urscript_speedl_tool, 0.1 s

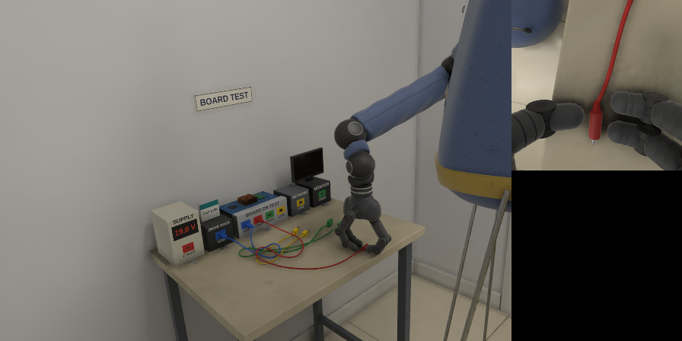R 265 583 1016, 1 100 0, -74 1 67, 22, tips 0 -23 158, 15 21 160, -15 21 160. Base. Camera 585, -3 29 96, 100 10 0

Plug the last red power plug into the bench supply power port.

speedl(in_tool([0.000, 0.000, 0.000, 0.00, 0.00, 0.00]), a=5)
rq_move(221)
set_thumb([0.000, 0.029, -0.002])
set_index([0.000, -0.017, -0.004])
set_middle([0.000, -0.022, -0.002])
set_base([0.000, 0.000, 0.00])
